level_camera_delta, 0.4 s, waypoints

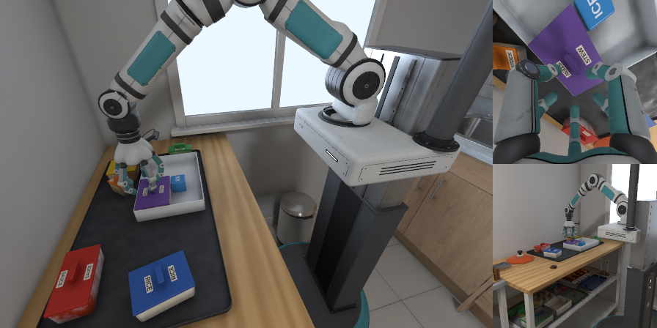R -318 429 546, 0 100 0, 28 0 -96, 70, tips 0 -47 147, 39 -13 146, 24 33 147, -24 33 146, -39 -13 146. Base. Camera 1428, 0 55 84, 100 -1 0

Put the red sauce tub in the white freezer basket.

R465500359499496502498t500505500i500500500m500501500r500500500l500500500 B500500500
